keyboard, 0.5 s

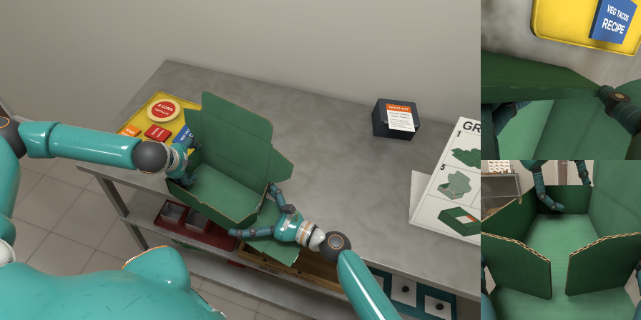R 28 733 417, -83 15 54, 54 -4 84, 126, tips 0 -84 140, 12 85 139, -12 82 141. L -135 715 550, 24 80 55, 18 -59 79, 70, tips 0 49 145, 12 -38 146, -12 -39 147. Base. Camera 1633, 0 79 62, 100 0 0

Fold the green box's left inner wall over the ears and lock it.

R> a2 e1 thumb 0 -1 -1 index 0 2 0 middle 0 2 0 L> r20 i1 q1 l3 x20 thumb 0 -9 0 index 0 -1 0
